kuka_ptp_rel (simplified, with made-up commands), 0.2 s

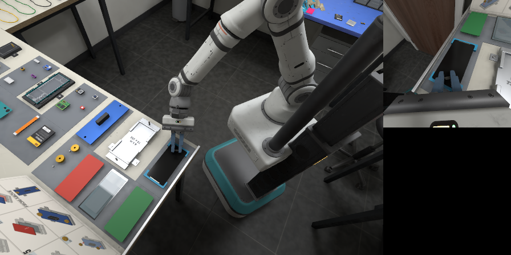R joints -71 30 119 71 48 42, 72 512 24, -62 36 -69, 50 87 0, 16. Torso joints 442. Base. Camera -217 654 700, 44 -30 -85, -46 -88 7

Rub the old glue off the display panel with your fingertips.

PTP_REL {A1 0.08, A2 -0.72, A3 0.12, A4 -0.52, A5 0.22, A6 0.69}
GRIP(13.0)
